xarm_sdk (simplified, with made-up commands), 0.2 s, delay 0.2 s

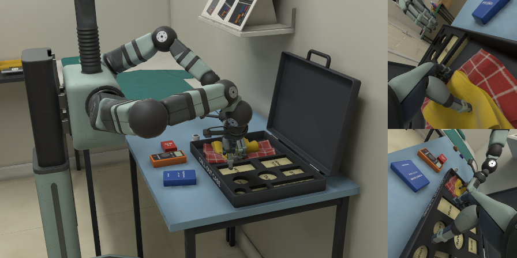R 387 -328 899, 0 1 -100, 24 97 0, 81, tips 12 -11 103, 17 87 105, 4 89 105, -10 90 102. L 476 -138 819, 3 0 -100, -1 100 0, 78, tips 13 8 103, 18 -84 105, 3 -82 105, -11 -79 102. Base. Camera -71 -1476 1484, 28 89 -37, 95 -31 -2
right.set_servo_cartesian([387.1, -327.9, 899.1, 179.7, -0.4, 166.2])
right.set_gripper_position(850)
right.move_thumb(12.5, -10.9, 102.9)
right.move_index(17.5, 87.5, 104.8)
right.move_middle(3.8, 89.4, 105.5)
right.move_ring(-10.2, 90.2, 102.0)
left.set_servo_cartesian([476.5, -137.6, 819.4, -179.8, 1.9, -179.2])
left.set_gripper_position(824)
left.move_thumb(12.6, 7.8, 103.3)
left.move_index(17.9, -84.1, 104.7)
left.move_middle(3.5, -81.7, 105.2)
left.move_ring(-10.8, -78.8, 102.0)
base.move(0.0, 0.0, 0.0)

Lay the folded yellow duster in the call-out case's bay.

right.set_servo_cartesian([387.2, -327.9, 899.0, 179.7, -0.4, 166.2])
right.move_thumb(12.4, -11.3, 103.1)
right.move_index(17.6, 88.8, 103.9)
right.move_middle(3.8, 89.3, 105.5)
right.move_ring(-10.2, 90.2, 101.7)
left.set_servo_cartesian([476.1, -141.1, 817.4, -179.6, 1.8, -179.1])
left.set_gripper_position(630)
left.move_thumb(12.9, 3.3, 104.1)
left.move_index(17.3, -78.9, 105.2)
left.move_middle(3.4, -79.3, 105.8)
left.move_ring(-10.7, -79.0, 102.0)
